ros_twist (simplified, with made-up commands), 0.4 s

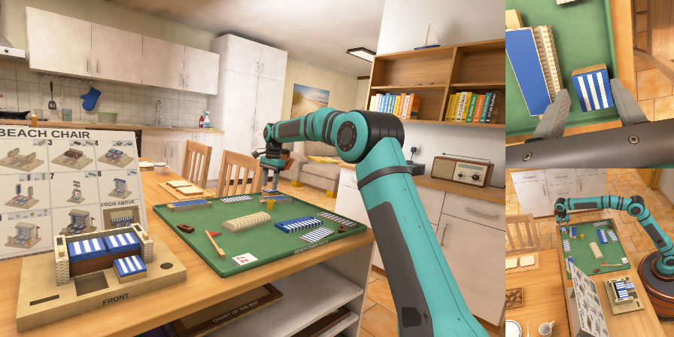R 964 75 858, 0 0 -100, 90 44 0, 51. Base. Camera -127 427 1136, 95 -24 -18, -22 -97 9

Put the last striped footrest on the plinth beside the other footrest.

twist: {linear: {x: 0.004, y: 0.001, z: -0.047}, angular: {x: 0.00, y: 0.00, z: 0.00}}
gripper: {position: 0.051}
cmd_vel: {linear: {x: 0.000, y: 0.000}, angular: {z: 0.000}}
